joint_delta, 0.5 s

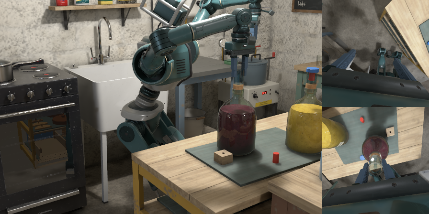R joints 135 53 -113 91 -64 104 -105, 445 -315 320, 0 0 -100, -64 -77 0, 37. L joints -16 137 33 92 135 -96 25, 404 321 373, 0 0 -100, 0 -100 0, 110. Torso joints 309. Base. Camera 691 -1746 628, -35 89 -29, 93 36 -2

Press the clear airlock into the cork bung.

R483512496517488481502491 L496504501496501500499500 B500500500
